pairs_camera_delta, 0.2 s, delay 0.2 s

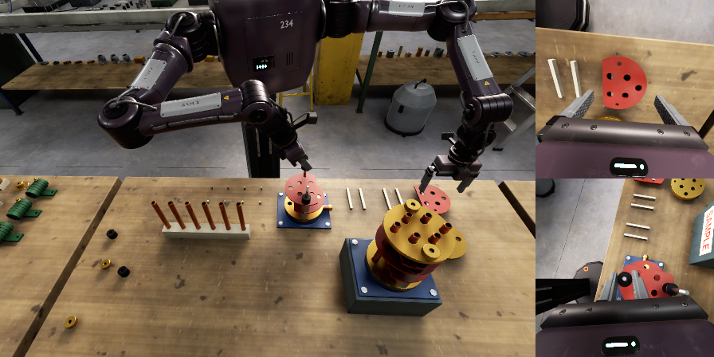R 116 -47 780, 52 48 71, 24 71 -66, 25. L 566 31 835, 4 71 70, 100 1 -7, 110. Base. Camera 736, -4 -67 -75

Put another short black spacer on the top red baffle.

R: position x=+2 y=+24 z=+26 grip=-25 | L: position x=+0 y=+0 z=+0 rotation rx=+0.0 ry=+0.1 rz=-0.1 | base forward=+0 left=+0 turn_left=+0.0
